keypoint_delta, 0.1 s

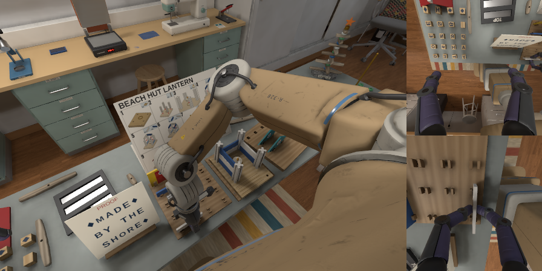R -41 645 209, 0 100 0, 55 0 -84, 0, tips 0 -9 145, 0 8 146. L -378 334 43, 0 100 0, 79 0 62, 126, tips 0 75 146, 0 -74 147. Base. Head -38 48. Camera 678, 0 75 67, 100 0 0

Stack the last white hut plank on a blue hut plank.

R504466509503500497498500505t500516492i500476487 L500500500 B500500500
